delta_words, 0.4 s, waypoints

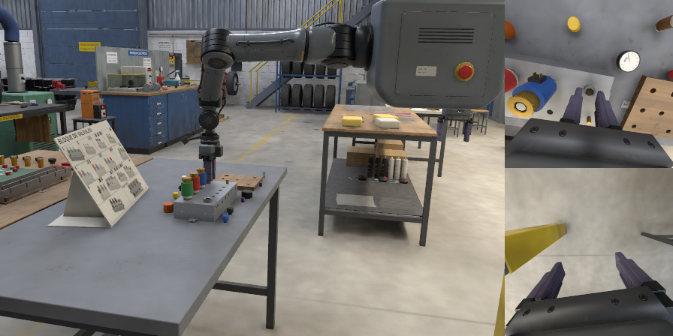R 800 280 1749, 0 100 0, -100 0 5, 94. L -146 406 1560, 0 100 0, 23 0 97, 26. Base. Camera 485, 0 23 97, 100 -2 0

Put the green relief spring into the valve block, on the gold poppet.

R right 0 L right 9 up 15 away 13 cw 1 tipleft 1 B500500500
